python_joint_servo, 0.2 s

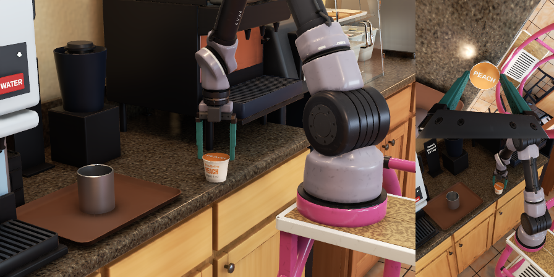R joints 112 28 -1 124 -7 32 -147, 44 -516 69, 0 0 -100, -42 91 0, 71. Camera 1451 406 642, -79 -53 -30, -56 83 0
arm.servo_j([1.947, 0.487, -0.026, 2.169, -0.125, 0.563, -2.565])
arm.gripper.move(0.071)

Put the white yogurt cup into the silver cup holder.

arm.servo_j([1.909, 0.443, -0.029, 2.157, -0.144, 0.629, -2.546])
arm.gripper.move(0.065)
